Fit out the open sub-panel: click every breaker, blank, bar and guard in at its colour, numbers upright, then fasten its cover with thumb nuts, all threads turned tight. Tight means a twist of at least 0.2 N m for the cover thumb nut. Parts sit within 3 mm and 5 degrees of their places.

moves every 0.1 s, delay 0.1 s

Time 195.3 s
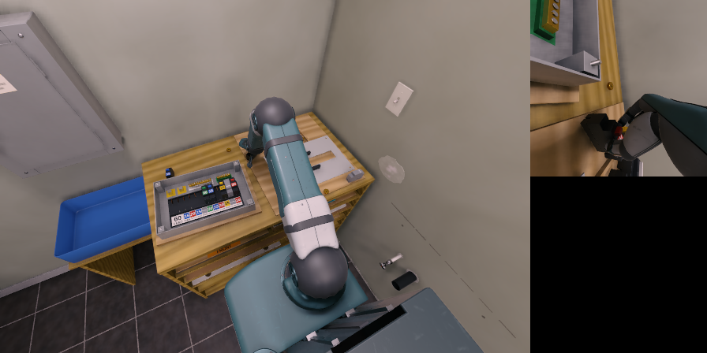C554 R483701440533585542422500562010t515530625i515565625m507545562e505582354 E476554

hold
hold
R500499501497503503500
R500498503493508506500
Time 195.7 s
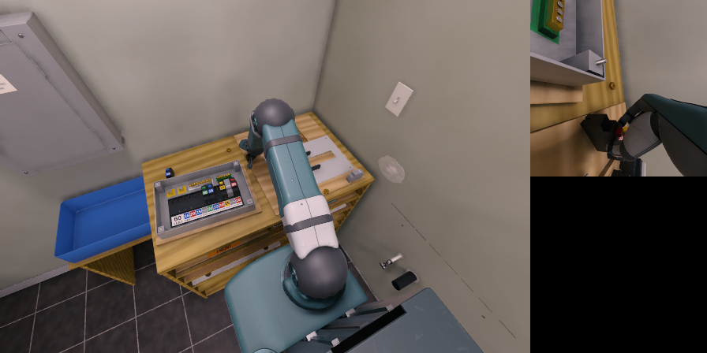C554 R483702440533585542422500562010t514530624i515565625m507545562e505583355 E476554

R501498504489515511500
R502498504486521515500
R502498503486525518500
R502499503488526518500
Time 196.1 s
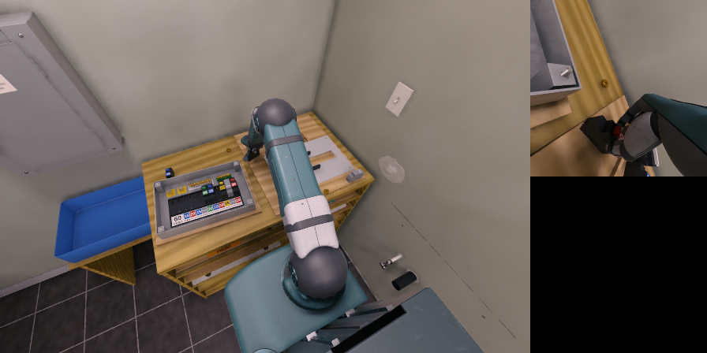C554 R483701441524595519439499579010t514530624i515565625m507545562e506583355 E476554

R503500502490527519500t502508498i501494499
R504500502492528519500
R504500501494528520500
R504500500497528520500
